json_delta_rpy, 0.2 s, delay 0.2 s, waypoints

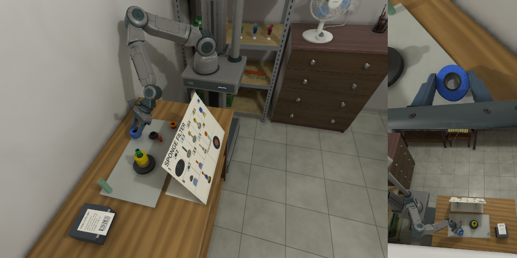R 606 -212 67, 59 -36 -72, -51 -86 1, 50. Base. Camera 1116 361 824, -60 -28 -75, -33 94 -9

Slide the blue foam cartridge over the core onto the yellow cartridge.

{"arm": {"position": {"x": 37.1, "y": 45.0, "z": 60.0}, "rotation": {"roll": 0.1, "pitch": 0.0, "yaw": 5.5}, "grip": 0.45}, "base": {"forward": 0.1, "left": 0.0, "turn_left": 0.0}}
